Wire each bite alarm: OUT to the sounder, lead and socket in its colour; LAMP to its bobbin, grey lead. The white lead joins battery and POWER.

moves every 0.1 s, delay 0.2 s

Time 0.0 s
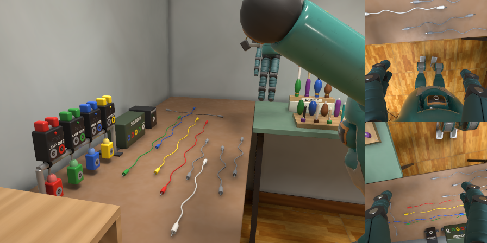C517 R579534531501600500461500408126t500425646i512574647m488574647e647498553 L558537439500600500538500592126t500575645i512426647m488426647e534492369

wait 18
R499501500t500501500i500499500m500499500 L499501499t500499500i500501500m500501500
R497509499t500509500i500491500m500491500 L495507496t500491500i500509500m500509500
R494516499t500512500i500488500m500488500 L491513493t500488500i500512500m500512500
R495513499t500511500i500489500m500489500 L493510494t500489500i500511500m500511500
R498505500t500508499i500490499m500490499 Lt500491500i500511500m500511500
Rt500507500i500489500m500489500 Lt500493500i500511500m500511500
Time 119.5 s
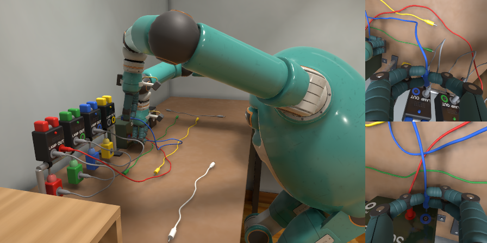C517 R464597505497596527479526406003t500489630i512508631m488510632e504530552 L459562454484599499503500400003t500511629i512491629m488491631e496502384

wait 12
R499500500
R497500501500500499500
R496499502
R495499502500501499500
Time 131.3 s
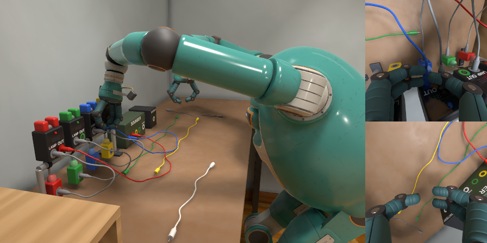C517 R502567535496599515404500471019t500482630i512518631m488518631e538513593 L441571457483593468465464414003t500511629i512491629m488490631e488508412

hold
R496503512500497500500 L496500501i500516490
R494504525500494500500 L499500500t500486489i500510494m500513492
R493505538500492500500e531500517 L500500500t500499497i500499499m500501497
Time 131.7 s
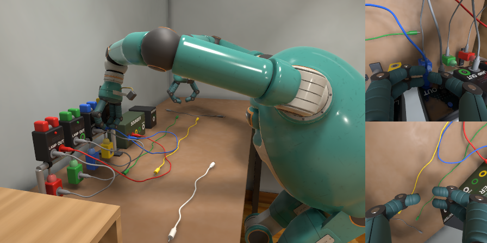C517 R502567536495599515404500470019t500482630i512518631m488518631e538513593 L441571457483593468465464414003t500511629i512491629m488490631e488508412

R492506545501490501500e536498517 L499500500500500499500t500507500i500492501m500493499
R492506549501489501500 Lt500508501i500491501m500491500
R491506550501488501500 L500498501t500508501i500491502m500491501
R491506550501488500500 L507489502500499500500t500504501i500496501m500496501
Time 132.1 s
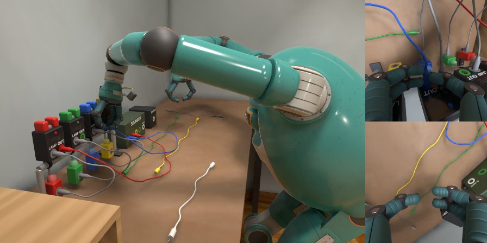C517 R499569553493599515409500458019t500482630i512518631m488518631e550513600 L441571457483593469465464413009t500514629i512487630m488488630e488508411

R492506550501488500500 L513479501500498500500t500501500i500499500e506484496
R492506550501488501500 L518479488503492500500i500501500m500501500
R492506551501488501500 L522485475505486500500
R492506550501488501500 L521492466506483500500
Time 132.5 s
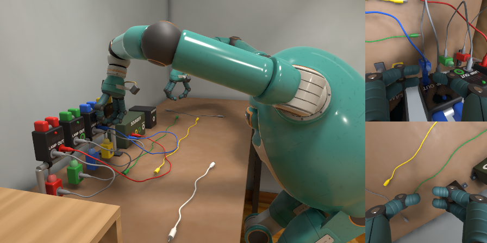C517 R496572574491599514418500443019t500482630i512518631m488518631e564513604 L444565457483593469467465412020t500519630i512482631m488482631e489505410

R492506550501487501500 L519496464507482500500
R492506550501487500500 L518498463507482500500
R492506550501488500500 L518498463506482501500e516497457
R491506550501488501500 L518499464506482501500e519497459
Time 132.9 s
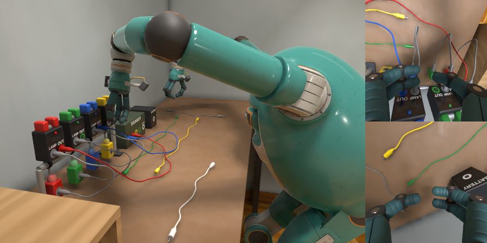C517 R493575596488599512429500429019t500482630i512518631m488518631e572513606 L453562443489596475491474404019t500519630i512482631m488482631e493502394

R491506550501488501500 L518499464506482502500e521500459
R492506550501488501500 L518498464506482502500e524501459
R492506550502488501500 L517498464506482503500e526501461
R492506550502488501500 L518499464505482503500e528503463
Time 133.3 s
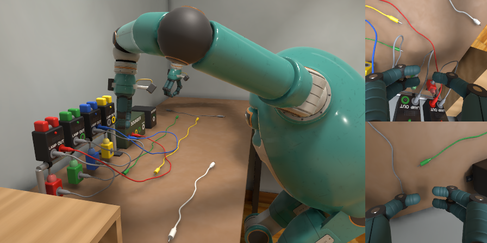C517 R489578617485598509443499418019t500482630i512518631m488518631e573514606 L461561428492598481517483403019t500519630i512482631m488482631e501501375

R491507550501488501500 L518499464505483503500e530504465
R489513547501489500500 L518498465505483503500
R486519541501491500500 L517498465504482504500
R485525526501495500500 L516499467504483504500
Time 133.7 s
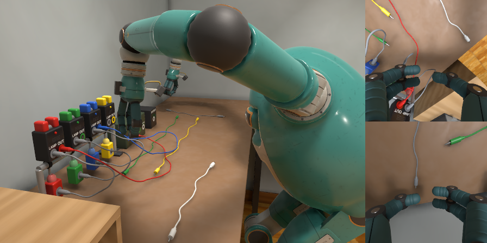C517 R486581639483598507458499409019t500482630i512518631m488518631e566517606 L468561412491599487543492410019t500519630i512482631m488482631e513502358

R486526512 L515499471503485504500
R491517503 L510499482502491502500
R497506501
R500501501501500501500
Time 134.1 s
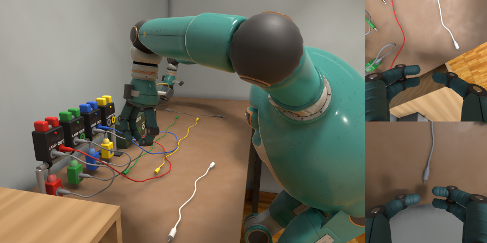C517 R480591648483598506464499407019t500482630i512518631m488518631e553525604 L475560399487599490563500422019t500519630i512482631m488482631e527506346

R500500500
L500500500
hold
hold
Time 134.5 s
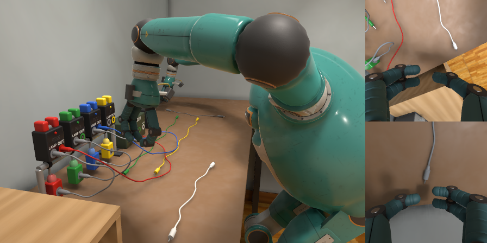C517 R480591648482598507464500407019t500482630i512518631m488518631e553526604 L475560399488599491563500422019t500519630i512482631m488482631e529506345

R505509497500507499500
R511519494500514499500e512496504
R513524493499516500500e514495504
R511523494499515501500
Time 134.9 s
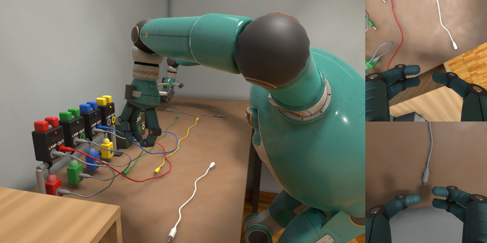C517 R481594647483598508458501409019t500482630i512518631m488518631e554526604 L475560399488599490563500422019t500519630i512482631m488482631e529506345

R507520496500510500500
R503516498500505500500
R501513499
R500509499
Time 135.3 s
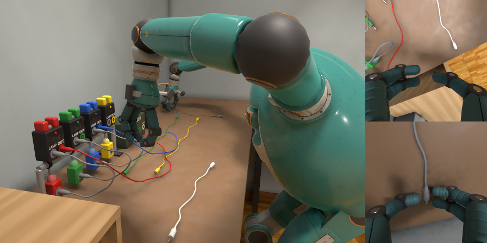C517 R485603645485598511442500419019t500482630i512518631m488518631e558525605 L475560399488599490563500422019t500519630i512482631m488482631e528506345

R500505500
hold
Ri500500501
hold
Rt500504500i500497501m500496500
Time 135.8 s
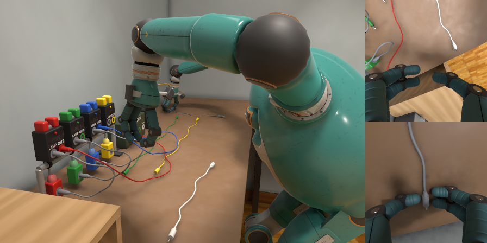C517 R485606645484598511441499419018t500482630i512517630m488518631e558526605 L475560399488599490563500422019t500519630i512482631m488482631e528506345

Rt500505500i500496501m500495500
Rm500495500
Rt500504500i500496501m500495500
Rt500503500i500496501m500495500
Rt500503500m500495500
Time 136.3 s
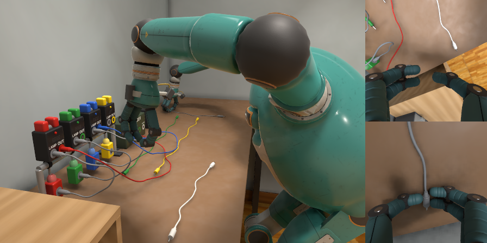C517 R485606645484598511441499419010t500486630i512513629m488513631e558526605 L475560399488599490563500422019t500519630i512482631m488482631e528506345

Rt500498500i500497502m500500499
Rt500503498i500499500m500497498
Rt500511492i500493496m500490494
Rt500519486i500487492m500484490
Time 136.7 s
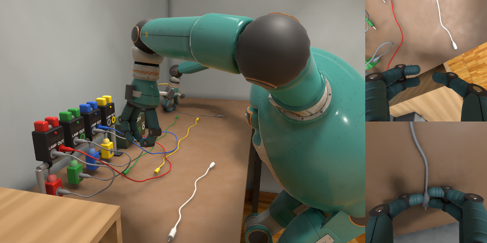C517 R485606645484598511441499419007t500487630i512510630m488511631e558526605 L475560398488599491563500422019t500519630i512482631m488482631e528506345

R502501501t500520485i500485491m500482489
R503493499t500520485
R505483496500499499500t500519486i500487493m500482490
R507472489500496499500t500516489i500489495m500485492
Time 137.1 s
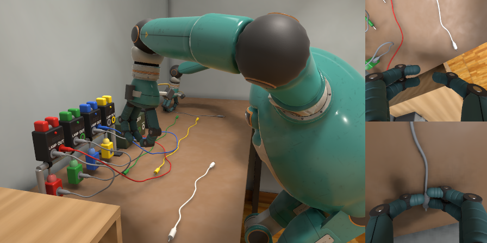C517 R486606645485598511441500419003t500489629i512509628m488510630e558526605 L475560399488599490563500422019t500519630i512482631m488482631e528506345

R509466481500492500500t500515490i500490495
R509463471500487499500i500489494
R509462464499484498500
R509463461499482498500t500516488i500488493m500484491
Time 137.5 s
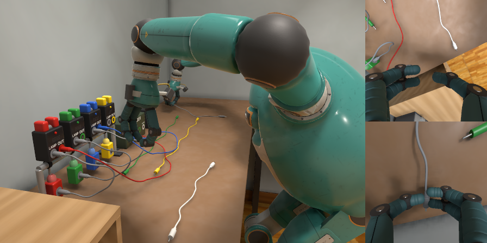C517 R489594639485598510448500415003t500489630i512509629m488510631e564521606 L475560399488599490563500422019t500519630i512482631m488482631e528506345

R509464460499481499500t500518486i500487492m500483490
R510469457499483498500t500520484i500485491m500481488
R512474454499487497500t500521483i500484490m500480487
R514483451499491497500
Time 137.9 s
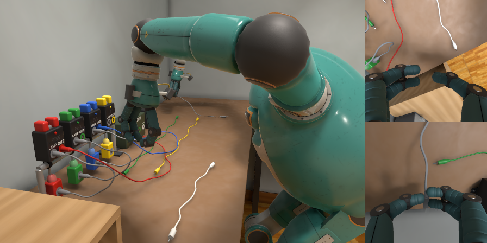C517 R492578622484599505472500404003t500489630i512508629m488510631e574514606 L475560399488599490563500422019t500519630i512482631m488482631e528506345

R516489449499494497500
R517494448499496496500
R516495448499497496500
R516495447499498496500
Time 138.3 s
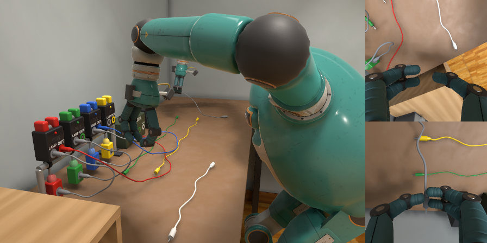C517 R498571600488599503485501401003t500489630i512508629m488510631e579511606 L475560399488599490563500422019t500519630i512482631m488482631e528506345

R516495447498498496500
R514496447498497496500
R512497447499497496500
R509499446499497497500
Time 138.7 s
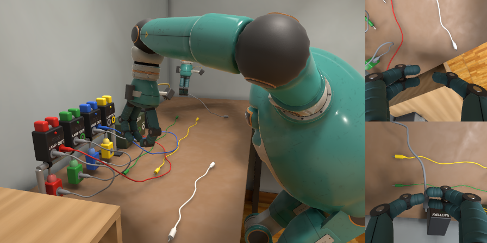C517 R505569578493600501488501401003t500489630i512508630m488510631e579510605 L475560399488599490563500422019t500519630i512482631m488482631e528506345

R506501445499497498500t500519486i500487492m500482490e466504496
R503503445499497498500t500516489i500489494m500485492e459502492
R502503445499497498500
R502503445499497497500
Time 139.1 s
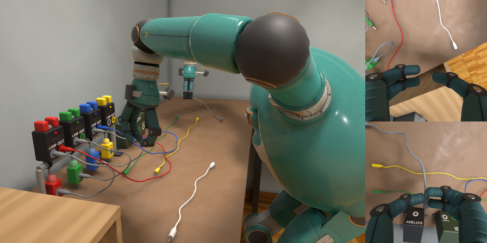C517 R508569554497600501493501400003t500489630i512508630m488510631e568512605 L475560399488599490563500422019t500519630i512482631m488482631e528506345

R502503445500497498500
R501503445500498498500
R501503445
R501502445499502499500e452500464
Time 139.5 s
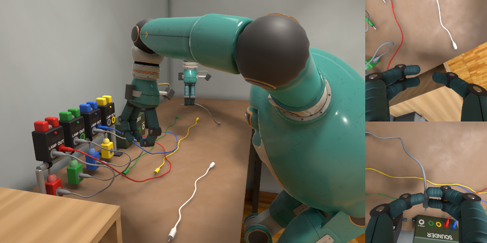C517 R509570531500600501497501400003t500489630i512508630m488510631e546514598 L475560399488599490563500422019t500519630i512482631m488482631e528506345

R501501445499503500500e456497460
R500501445499504500500e459497455
R500502444499505500500e462498450
R500501444499505500500e467498450
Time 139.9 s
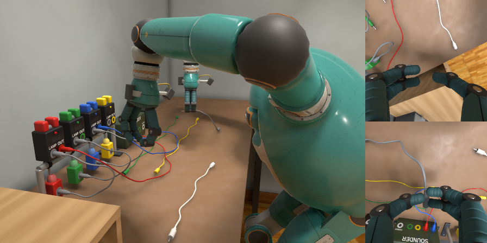C517 R509571507501600501494501400003t500489630i512508630m488510631e524514583 L475560399488599490563500422019t500519630i512482631m488482631e528506345

R501501445499505500500e472498446
R500501446499505500500e478496447
R496501448499505500500
R481500459498504502500
